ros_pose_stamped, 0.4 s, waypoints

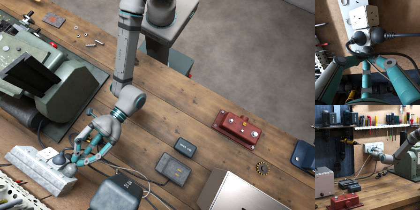R 180 -796 242, -10 -99 6, 63 -11 -77, 2, tips 0 -13 180, 4 7 180, -10 3 179. Camera 394 -645 867, -14 23 -96, 85 53 0
pose: {position: {x: 0.1803, y: -0.7961, z: 0.2418}, orientation: {x: 0.265, y: 0.631, z: -0.697, w: 0.215}}
gripper: {position: 0.0018}
thumb: {thumb_x: 0.0000, thumb_y: -0.0132, thumb_z: 0.1797}
index: {index_x: 0.0042, index_y: 0.0074, index_z: 0.1799}
middle: {middle_x: -0.0100, middle_y: 0.0026, middle_z: 0.1790}

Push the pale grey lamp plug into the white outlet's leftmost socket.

pose: {position: {x: 0.1807, y: -0.7955, z: 0.2420}, orientation: {x: 0.261, y: 0.634, z: -0.695, w: 0.219}}
gripper: {position: 0.0312}
thumb: {thumb_x: 0.0000, thumb_y: -0.0283, thumb_z: 0.1790}
index: {index_x: 0.0190, index_y: 0.0133, index_z: 0.1802}
middle: {middle_x: -0.0232, middle_y: 0.0123, middle_z: 0.1797}
